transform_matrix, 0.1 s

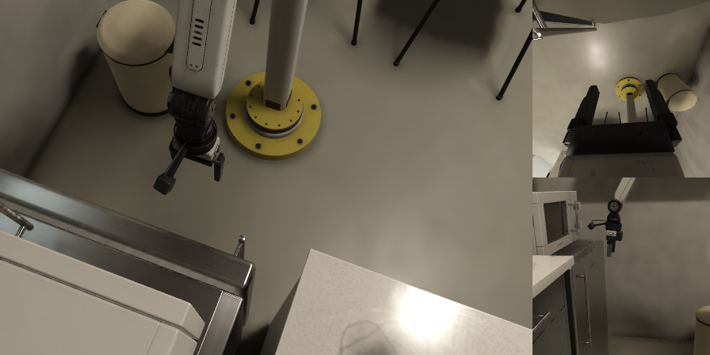R 598 13 871, 13 0 -99, 1 -100 0, 68. Camera 893 208 1714, -35 -8 -93, -34 94 5
matrix: 0.992 0.005 0.130 0.598 0.005 -1.000 0.004 0.013 0.130 -0.003 -0.992 0.871; gripper: 0.068

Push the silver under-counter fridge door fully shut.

matrix: 0.994 0.005 0.107 0.585 0.004 -1.000 0.005 0.013 0.107 -0.004 -0.994 0.878
